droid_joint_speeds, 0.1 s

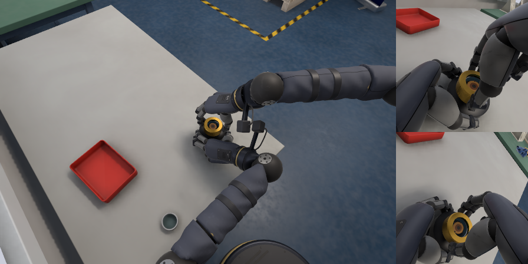R joints 92 33 -95 90 73 -54 33, 623 -69 911, 0 0 -100, 86 51 0, 57, tips 15 11 124, 24 83 125, 6 83 125, -9 40 61, -21 39 54. L joints 62 5 -83 91 1 -97 156, 616 -63 871, 70 -41 -59, -50 -87 0, 78, tips 15 1 124, 24 -93 125, 6 -92 125, -10 -43 56, -22 -42 51. Torso joints 613. Camera 376 189 1458, 40 -32 -86, -59 -81 3

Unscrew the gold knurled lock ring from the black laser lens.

[0.05, -0.35, -0.06, 0.10, -0.79, -1.08, 2.21, 0.34, -0.004, -0.024, 0.000, 0.000, 0.024, 0.000, 0.000, 0.023, 0.000, 0.000, 0.000, 0.000, 0.000, 0.001, 0.018, 0.00, 0.00, 0.00, 0.00, 0.00, 0.00, 0.00, 0.34, 0.000, 0.000, 0.000, 0.000, 0.000, 0.000, 0.000, 0.000, 0.000, 0.000, 0.000, 0.000, 0.000, 0.000, 0.000, 0.000]
